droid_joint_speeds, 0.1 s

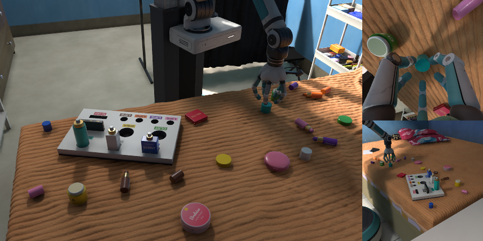R joints 8 32 101 0 47 92, 600 -75 713, 0 0 -100, -18 -98 0, 55, tips 0 -35 147, 34 -11 147, 21 29 147, -21 29 146, -34 -11 147. Torso joints 464. Base. Camera 1252 -1028 1398, -64 49 -59, 61 79 1

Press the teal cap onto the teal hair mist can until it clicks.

[0.01, 0.15, 0.04, 0.00, -0.18, -0.05, 0.65, 0.000, 0.000, 0.000, 0.000, 0.000, 0.000, 0.000, 0.000, 0.000, 0.000, 0.000, 0.000, 0.000, 0.000, 0.000, 0.001, 0.000, 0.000, 0.00]
